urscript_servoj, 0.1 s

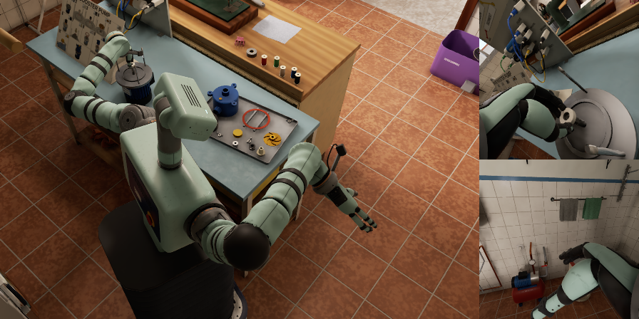R joints 24 147 7 130 -119 105 -50, 368 -392 480, 68 -20 -71, -26 -96 2, 81, tips 13 -10 103, 18 89 104, 3 90 105. L joints -42 60 60 95 78 -86 61, 166 753 195, 0 0 -100, -40 -92 0, 19, tips 14 -24 104, 19 -58 105, 6 -55 105. Torso joints 270. Base. Camera -208 -745 1438, 32 53 -79, 86 -51 1
servoj([0.4114, 2.5586, 0.1182, 2.2622, -2.0683, 1.8291, -0.8761]) # right
rq_move(0) # right
set_thumb([0.013, -0.010, 0.103]) # right
set_index([0.018, 0.089, 0.104]) # right
set_middle([0.003, 0.090, 0.105]) # right
servoj([-0.7376, 1.0389, 1.0388, 1.6606, 1.3681, -1.4957, 1.0588]) # left
rq_move(194) # left
set_thumb([0.014, -0.024, 0.104]) # left
set_index([0.019, -0.058, 0.105]) # left
set_middle([0.006, -0.055, 0.105]) # left
set_torso([0.270])
set_base([0.000, 0.000, 0.0000])

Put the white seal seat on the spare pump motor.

servoj([-0.7315, 1.0321, 1.0276, 1.6588, 1.3559, -1.4858, 1.0546]) # left
rq_move(242) # left
set_thumb([0.014, -0.032, 0.102]) # left
set_index([0.018, -0.051, 0.104]) # left
set_middle([0.006, -0.054, 0.105]) # left
set_base([0.000, 0.000, -0.0003])
